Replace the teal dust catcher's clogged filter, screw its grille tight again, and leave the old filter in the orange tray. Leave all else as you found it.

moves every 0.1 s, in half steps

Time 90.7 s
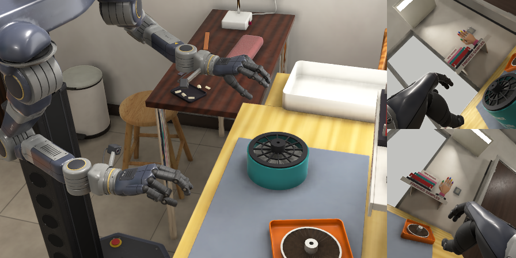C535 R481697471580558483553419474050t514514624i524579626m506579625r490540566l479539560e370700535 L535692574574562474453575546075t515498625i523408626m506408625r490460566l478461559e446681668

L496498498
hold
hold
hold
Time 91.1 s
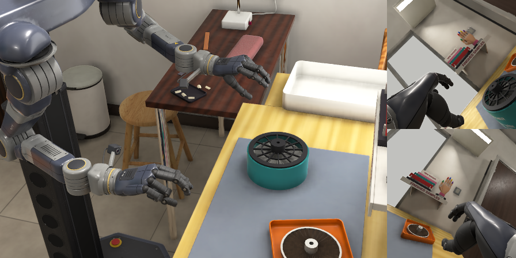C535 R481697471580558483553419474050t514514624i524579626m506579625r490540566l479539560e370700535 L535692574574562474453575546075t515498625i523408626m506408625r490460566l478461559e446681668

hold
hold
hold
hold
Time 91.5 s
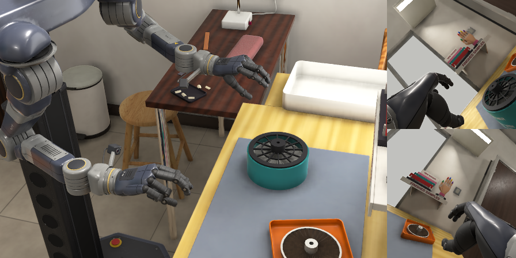C535 R481697471580558483553419474050t514514624i524579626m506579625r490540566l479539560e370700535 L535692574574562474453575546075t515498625i523408626m506408625r490460566l478461559e446681668

hold
hold
hold
hold
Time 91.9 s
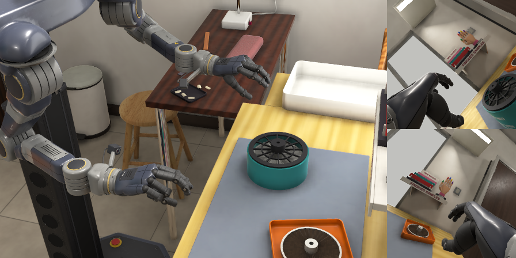C535 R481697471580558483553419474050t514514624i524579626m506579625r490540566l479539560e370700535 L535692574574562474453575546075t515498625i523408626m506408625r490460566l478461559e446681668

done
